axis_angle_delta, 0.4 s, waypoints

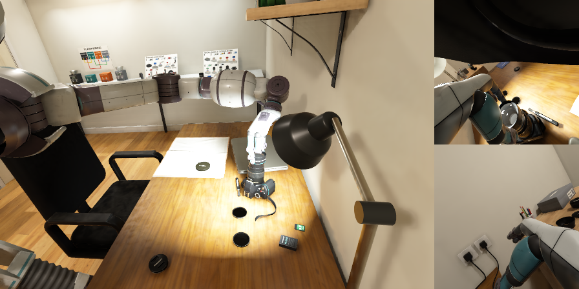R 460 -577 916, 88 32 -35, 39 -90 17, 119, tips 21 -14 152, 30 130 154, 6 130 155. L 775 241 904, -9 -8 -99, 63 77 -11, 45, tips 21 -12 153, 21 -99 155, 9 -56 79. Base. Camera 571 -462 1348, 7 88 -47, 99 -13 -9

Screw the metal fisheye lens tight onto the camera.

right position: 0.0 0.0 0.0; thumb: 0.0 0.0 0.0; index: 0.0 0.0 0.0
left position: 0.0 0.0 0.0; rotation: 0.72 0.64 0.29 0.2; gripper: 5.5; thumb: 0.0 0.6 0.0; index: 0.0 -0.8 0.0; middle: 0.0 0.0 0.7
base: 0.0 0.0 0.0
